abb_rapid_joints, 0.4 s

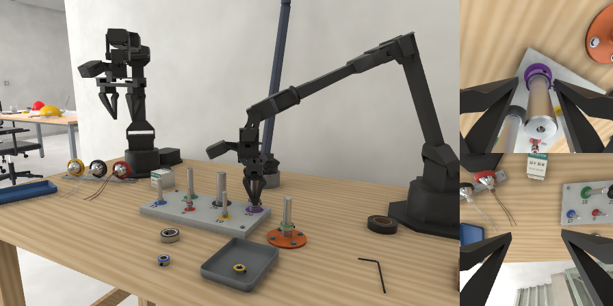R joints 37 -9 98 -1 92 37, 308 -288 240, 0 -2 -100, 0 100 -2, 66. L joints 64 22 93 0 65 -1, 251 75 51, 0 0 -100, 90 43 0, 48. Camera 929 377 326, -86 -47 -22, -48 88 -1
T_ROB_R: MoveAbsJ [36.9,-9.5,97.5,-0.9,92.3,36.9], vmax, fine, tool0;
T_ROB_R: g_MoveTo 66.0;
T_ROB_L: MoveAbsJ [64.1,22.2,93.0,0.0,65.1,-0.7], vmax, fine, tool0;
T_ROB_L: g_MoveTo 47.8;

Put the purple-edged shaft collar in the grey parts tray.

T_ROB_L: MoveAbsJ [64.1,22.4,93.4,0.0,64.5,-0.7], vmax, fine, tool0;
